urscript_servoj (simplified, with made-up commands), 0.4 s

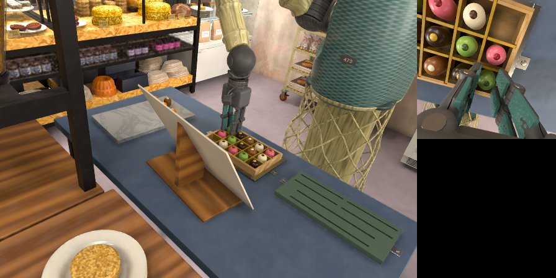R joints 128 33 30 118 -73 -46 68, 640 -201 45, 0 1 -100, -12 -99 -1, 26. Torso joints 660. Camera 1456 272 586, -69 -48 -54, -61 78 10
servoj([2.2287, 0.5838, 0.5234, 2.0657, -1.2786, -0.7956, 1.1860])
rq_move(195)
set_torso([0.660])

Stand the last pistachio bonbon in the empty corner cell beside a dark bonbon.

rq_move(161)
